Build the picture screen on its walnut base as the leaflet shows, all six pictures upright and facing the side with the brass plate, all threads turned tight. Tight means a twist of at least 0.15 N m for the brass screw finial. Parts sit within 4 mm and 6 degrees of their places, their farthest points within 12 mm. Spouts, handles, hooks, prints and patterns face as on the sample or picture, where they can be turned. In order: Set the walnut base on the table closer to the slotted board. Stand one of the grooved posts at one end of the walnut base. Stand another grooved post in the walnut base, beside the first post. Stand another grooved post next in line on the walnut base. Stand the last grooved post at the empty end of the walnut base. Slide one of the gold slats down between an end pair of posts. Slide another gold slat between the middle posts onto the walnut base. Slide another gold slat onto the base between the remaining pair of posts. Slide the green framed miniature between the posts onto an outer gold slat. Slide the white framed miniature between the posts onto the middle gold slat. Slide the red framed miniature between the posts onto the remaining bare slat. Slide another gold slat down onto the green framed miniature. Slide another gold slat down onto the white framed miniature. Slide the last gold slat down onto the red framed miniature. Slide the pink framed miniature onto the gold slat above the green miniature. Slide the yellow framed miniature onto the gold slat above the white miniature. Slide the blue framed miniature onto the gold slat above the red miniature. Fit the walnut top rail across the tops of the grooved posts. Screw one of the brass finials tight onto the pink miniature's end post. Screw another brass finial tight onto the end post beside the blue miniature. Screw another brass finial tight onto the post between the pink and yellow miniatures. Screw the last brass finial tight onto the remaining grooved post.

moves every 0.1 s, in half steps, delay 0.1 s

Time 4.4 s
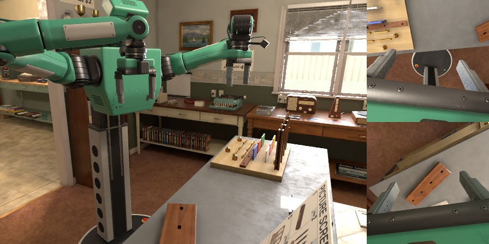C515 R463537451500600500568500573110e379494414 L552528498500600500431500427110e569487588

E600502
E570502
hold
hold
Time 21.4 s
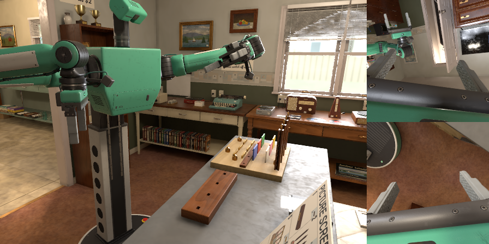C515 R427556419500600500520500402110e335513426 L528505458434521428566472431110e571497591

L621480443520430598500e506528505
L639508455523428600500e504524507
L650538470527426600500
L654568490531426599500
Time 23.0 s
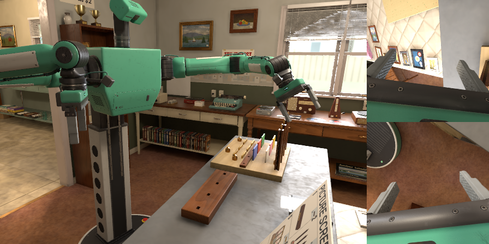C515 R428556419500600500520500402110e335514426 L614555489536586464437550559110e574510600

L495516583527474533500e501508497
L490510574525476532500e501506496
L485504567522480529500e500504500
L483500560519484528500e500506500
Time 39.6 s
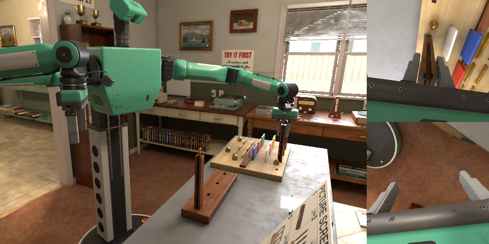C515 R428556419500600500520500402110e335513426 L618592538499600499411500546021e572527619

L498498501
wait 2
L499478503
L498458501e501482497
L495440497e501476497
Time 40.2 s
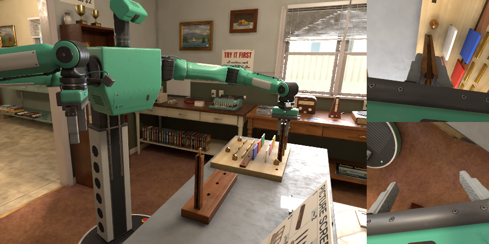C515 R428556419500600500520500402110e335513426 L619589538499600499411500546021e572526619

L487436492e501476497
L470432478e502478493
Re503498497 L453432462500500500500e505478482
L443436451
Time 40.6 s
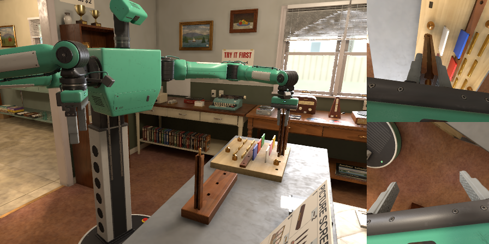C515 R428556419500600500520500402110e335514426 L614576535500600499411500546021e573521619

L441448451
L439470454
L438486448
L429502440e504500459
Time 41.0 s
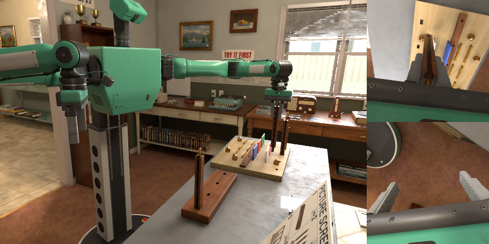C515 R428556419500600500520500402110e335513426 L602567524500600500411500546021e573518614

L421508435e503500451
L416510434e503504442
L414510433e501508437
L416510432e499506437
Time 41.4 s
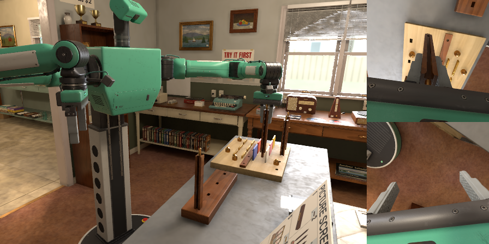C515 R428556419500600500520500402110e335513426 L583570508500600500411500546021e574519601

L415510430
L415510430
L416508432
L416510434
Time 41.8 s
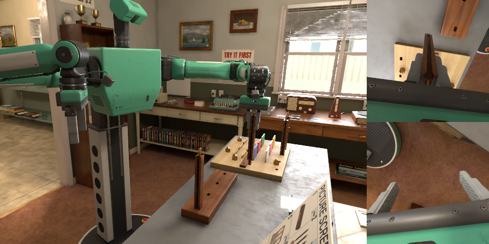C515 R428556419500600500520500402110e335513426 L565572493500600500411500546021e573520587

L416510434e483506419
L416510432e479504421
L416510432e475506420
Re503500497 L416510434e472508417
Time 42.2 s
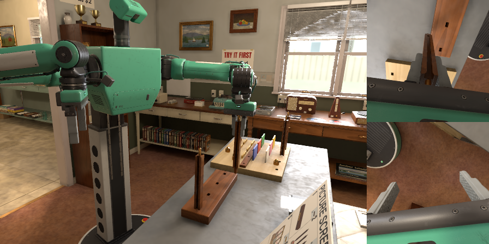C515 R428556419500600500520500402110e335513426 L550574480500600500411500546021e570521574

L416510434e466510416
Re507504496 L421508437e465506423
L428508443499500503500e462506426
L439508454e466508439
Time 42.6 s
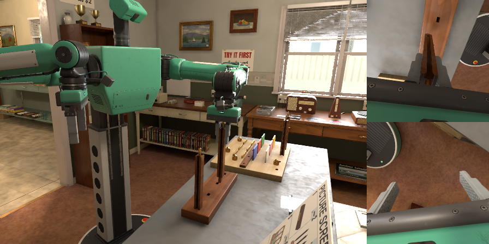C515 R427557419500600500520500402110e335513426 L531577465499600500411499546021e561523553

L451502463
L465502475
L478500484
L489500493
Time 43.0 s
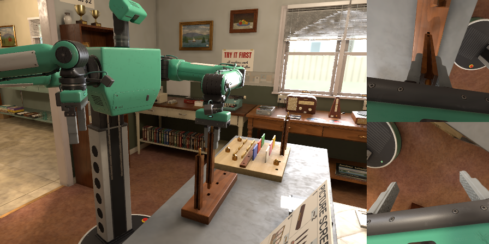C515 R427556419500600500520500402110e335513426 L523578458499600500411499546021e557523547

hold
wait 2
L499498504
L499500504
L503512510
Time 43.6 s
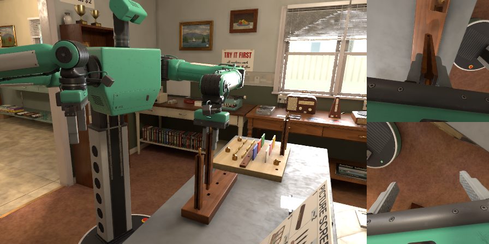C515 R427556419500600500520500402110e335513426 L523578457499600500411499546021e556523545

L507524515
L507526515
L504520511
L500518506
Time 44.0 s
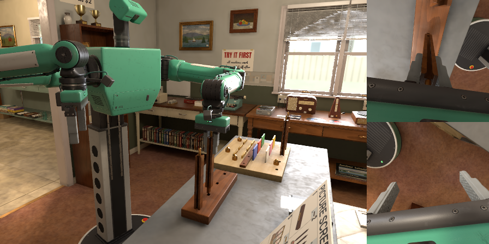C515 R428556419500600500520500402110e335513426 L524584460499600500411499546021e557526547

L497516503
L499518503
L499524503499498498500
L499534503
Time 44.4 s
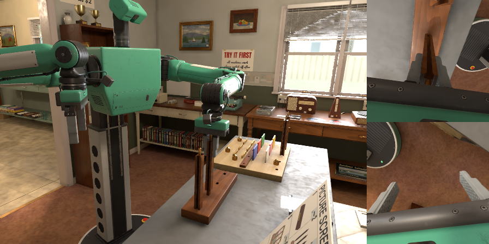C515 R427556419500600500520500402110e335513426 L524586460499600500411499546021e557528547

L501542502
L501544502503500501500
L501538502
L499528503
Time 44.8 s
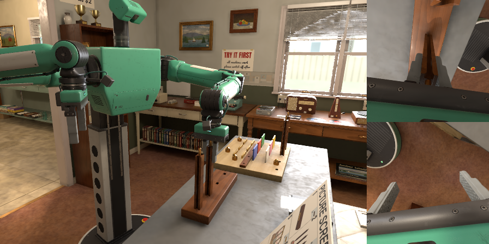C515 R427556419500600500520500402110e335513426 L523591459500600500411499545021e556531547

hold
hold
hold
L501514504e500498500
L501506504e499496498
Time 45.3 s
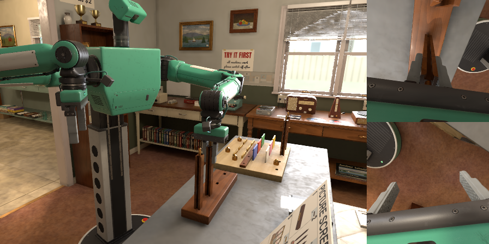C515 R427556419500600500520500402110e335513426 L523591459500600500411500545021e556530546

L501500504
L499498504500500500520
L499496504
hold
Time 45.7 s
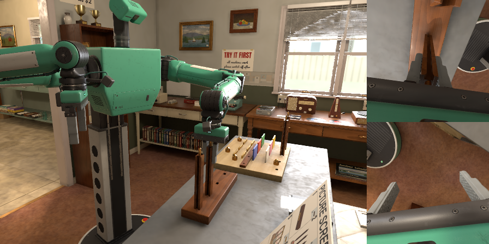C515 R428557418500600500520500402110e335513426 L523591459499600500411499545031e556530546

hold
L501494504
L501478504
L501454502
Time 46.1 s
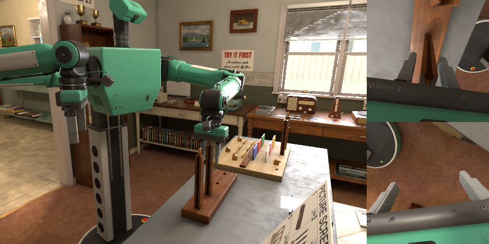C515 R427556419500600500520500402110e335513426 L523590459499600500411499545041e557529547

L501428502
L501412504
L502414508e501456497
Re503498497 L508426512e508460504
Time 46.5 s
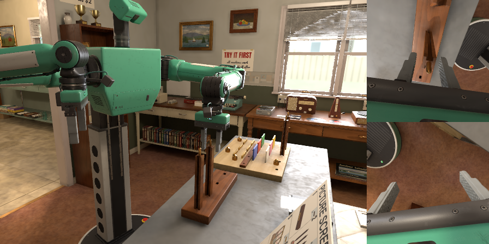C515 R427556419500600500520500402110e335513426 L524578459500600500411499545041e557524547

L522452523e511476515
L537474537e521490533
L554486552e531494551
L566496565e536500568
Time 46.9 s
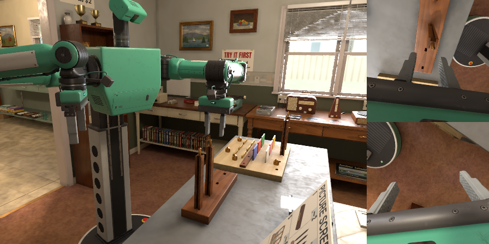C515 R427556419500600500520500402110e335513426 L528567463500600500411499545041e560517551

L576500577e535502579
L580500582
L583500583
L582500581
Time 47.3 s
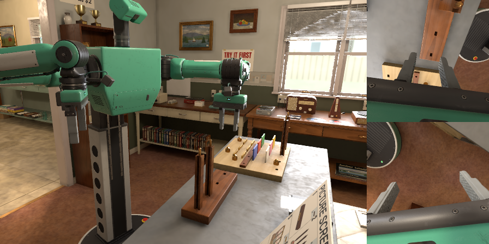C515 R428556419500600500520500402110e335513426 L545566480499600500411499545041e570518573

L584498581
L584500583e517498587
L583500583e512496584
L583500583e509496581
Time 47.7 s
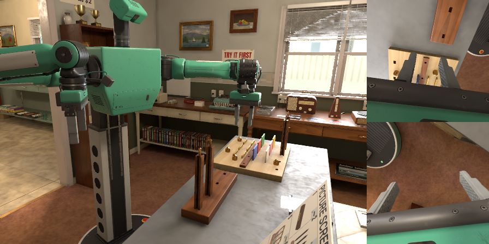C515 R427556419500600500520500402110e335513426 L563567497499600500411499545041e574518592

L583498583
L583500583499500498500
L582500581
L584500583
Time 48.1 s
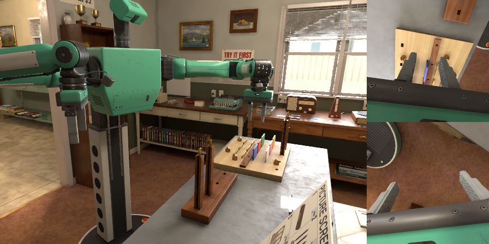C515 R427556419500600500520500402110e335513426 L579567512499600500411500545041e574518605

L584498583
L582500581e492496555
L580500582e491494551
L582500581e491494545
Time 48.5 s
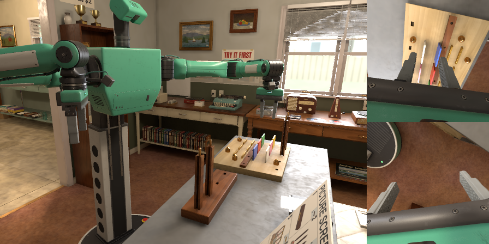C515 R428556419500600500520500402110e335513426 L597567528499600499411500545041e573518619

L582500581
L581498579
L576500577
L568500571
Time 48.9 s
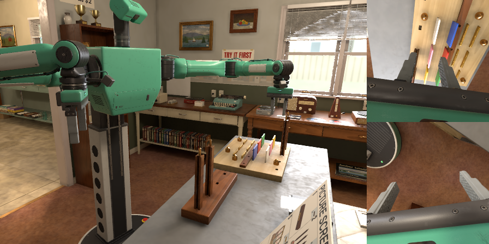C515 R428556419500600500520500402110e335513426 L616567547499600499411500545041e570518629

L556500560
L544500547
L531502532
L519502521
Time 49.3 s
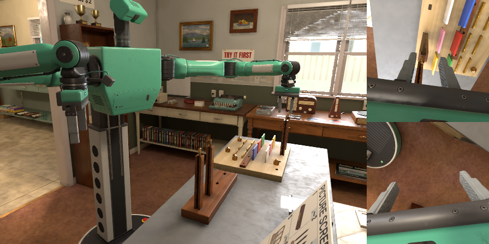C515 R428556419500600500520500402110e335513426 L627568558499600499411500545041e570518632

L507500510
L501498504500502500500
hold
hold
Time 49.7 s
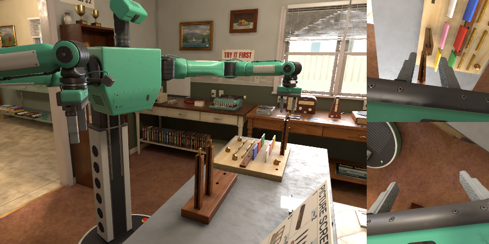C515 R428556419500600500520500402110e335513426 L630568560499600499411500546041e569519632

hold
hold
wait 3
L497514499
L497532499
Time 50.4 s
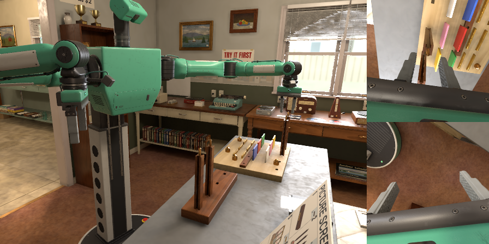C515 R428556419500600500520500402110e335513426 L630569560499600499411500546041e569519632

L497550499e501508496
L497558499
L498560501
L496558501
